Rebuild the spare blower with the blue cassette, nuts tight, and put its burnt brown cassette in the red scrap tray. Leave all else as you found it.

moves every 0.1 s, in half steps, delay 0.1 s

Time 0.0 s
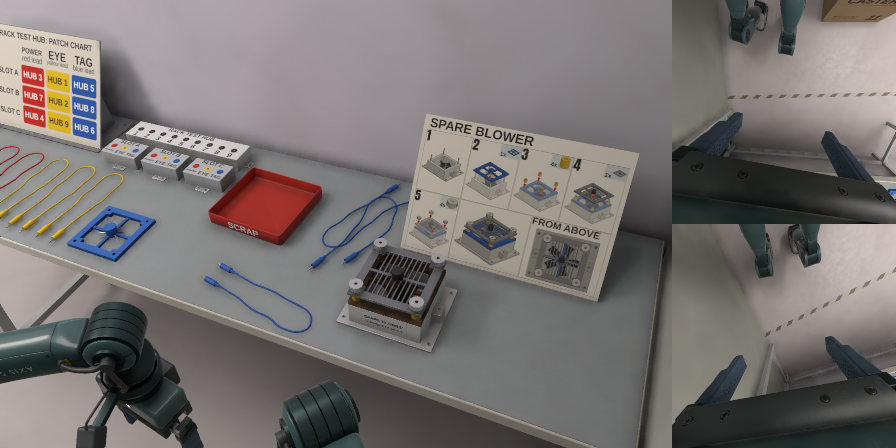C541 R487684328500600500417500556110e515643261 L429685357499600500417500556110e355644351

hold
R500496500 L500496500
R500484500e500484500 L500484500e500484500
R500470500e500468500 L500470500e500468500
R500458500e500460500 L500458500e500460500
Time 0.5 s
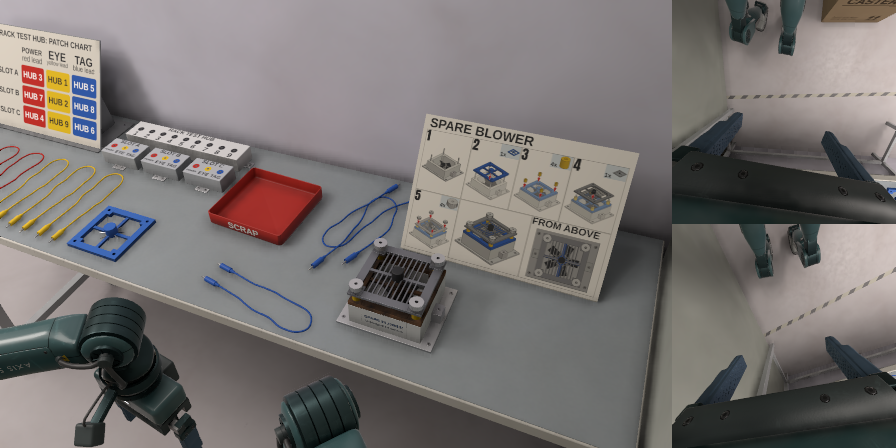C541 R487680328500600500417500556110e515640261 L429681357499600500417500556110e355641350

R500450500e498458501 L500450500e502458499
R500452500e498458501 L500452500e502458499
R500458500e500458500 L500458500e500458500
R500460500e500458500 L500458500e500458500
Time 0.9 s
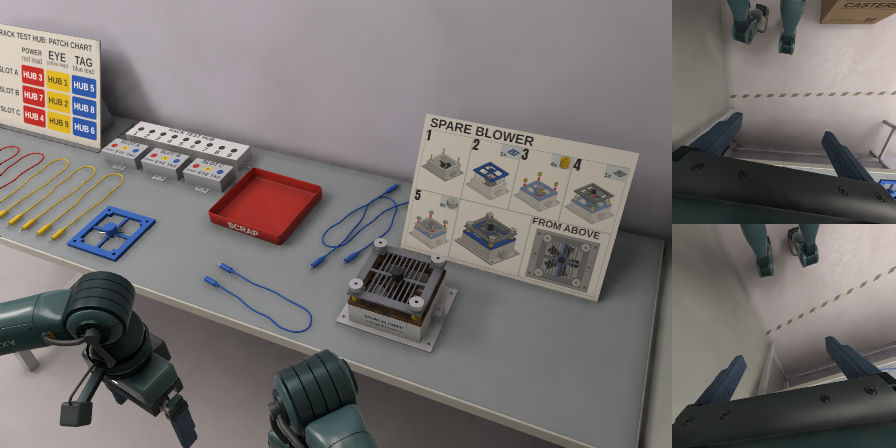C541 R487670328500600500417500556110e514631261 L429671357499600500417500556110e355631350

R500460500e500458500 L500460500e500458500
R500460500e500460500 L500460500e500460500
R500460500e500460500 L500462500e500460500
R500458500e500460500 L500460500e500460500
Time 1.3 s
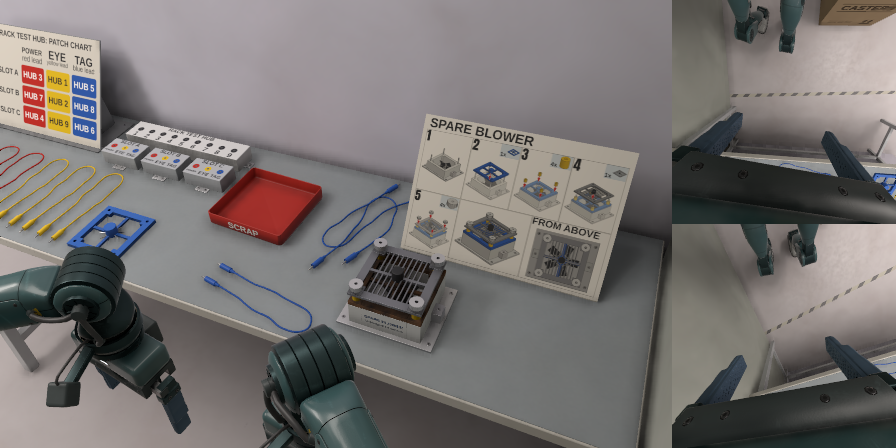C541 R487661328500600499417500556110e514621261 L429662357499600500417500556110e355622350

R500460500e500460500 L500460500e500460500
R500470500e503462500 L500468500e498462501
R500484500e504472499 L500484500e497472502
L500496500
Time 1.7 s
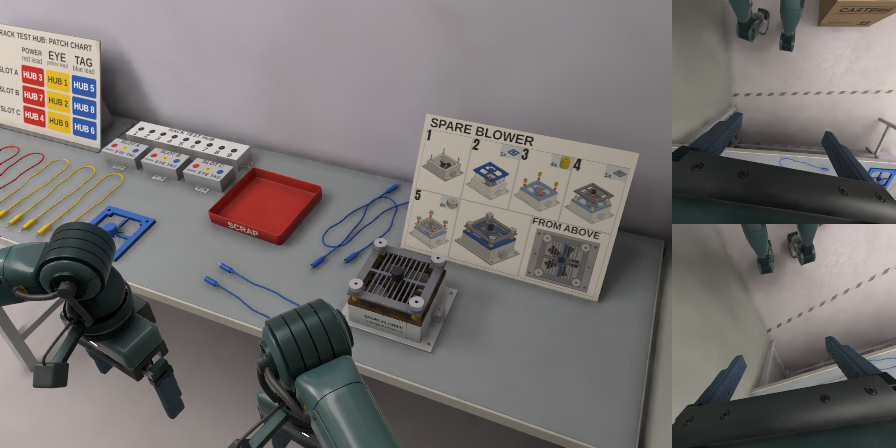C541 R487654328500600500417500556110e515613261 L429655357499600500417500556110e355614350

hold
hold
hold
hold
B502501500
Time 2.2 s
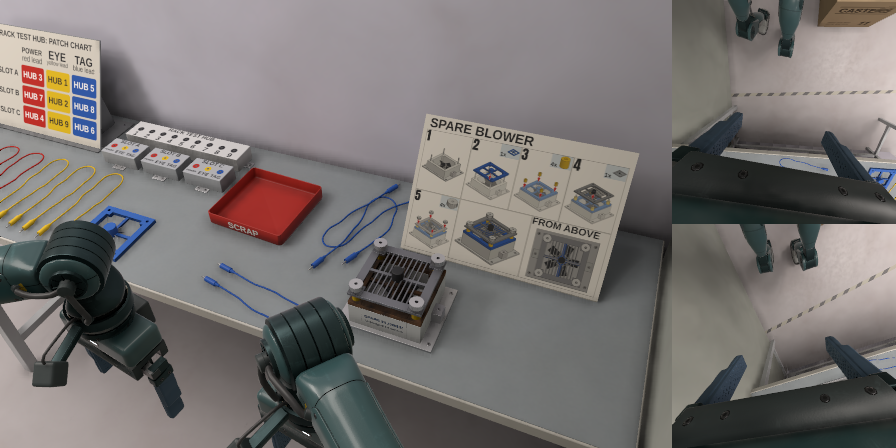C541 R487654328500600500417500556110e515613261 L429655357499600500417500556110e355614351

B507503499
B515506498
B524510498
B531514497
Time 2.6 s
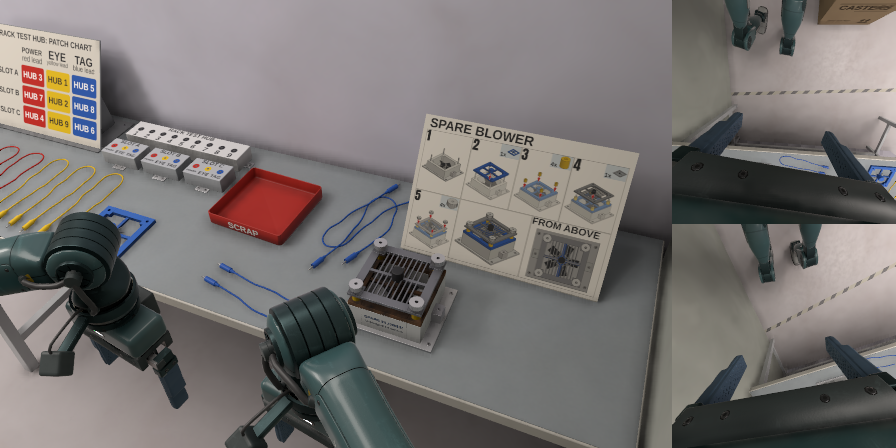C541 R488654334500600500418500557110e516613267 L431655363499600500417500556110e357614357

B538517496
B544519495
B549521495
B554523494
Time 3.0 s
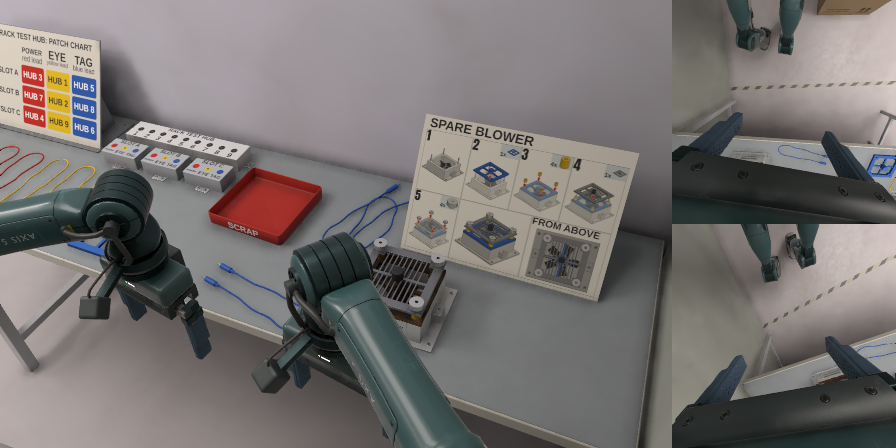C541 R493654354500600500418500558110e520613286 L436655384499600500418500557110e362614378

B558524494
B560526494
B561527493
B563527493
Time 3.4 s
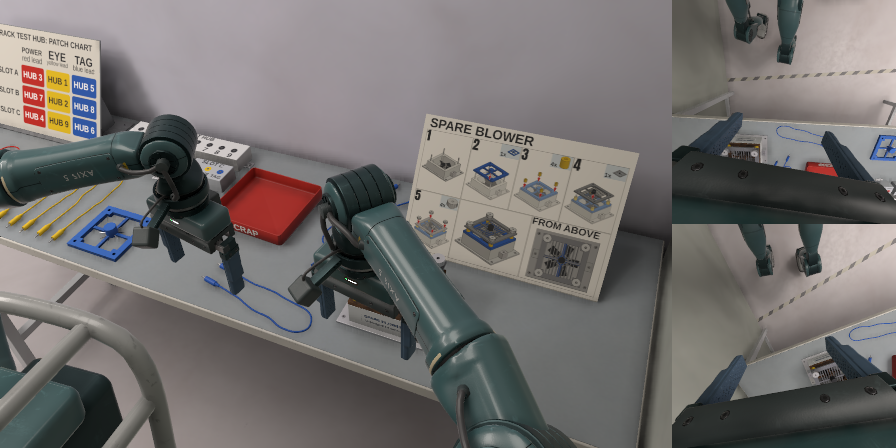C541 R501654380500600500420500559110e526613312 L444655412499600500419500559110e370614408

B563527493
B561526494
B559525494
B556524494
